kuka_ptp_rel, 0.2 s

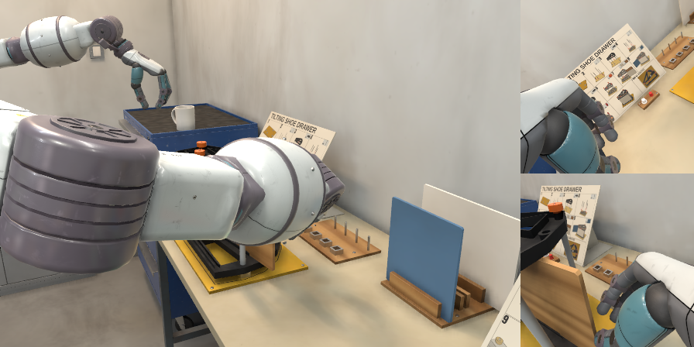R joints 90 54 -89 88 117 -35 0, 752 -175 131, -25 53 -81, 91 42 0, 20, tips 21 38 153, 34 78 154, 9 78 154. L joints 45 83 -17 114 81 -65 12, 620 476 336, 0 0 -100, -97 26 0, 20, tips 21 -38 153, 34 -78 155, 9 -78 154. Torso joints 509. Base. Camera 330 -981 547, 40 87 -30, 91 -42 -1

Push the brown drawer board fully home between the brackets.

R: PTP_REL {A1 1.33, A2 -1.71, A3 -2.22, A4 2.16, A5 -3.87, A6 2.58, A7 5.66}
R: GRIP(19.8)
L: PTP_REL {A1 0.06, A2 -0.14, A3 -0.05, A4 -0.02, A5 -0.11, A6 -0.12, A7 0.01}
L: GRIP(20.4)
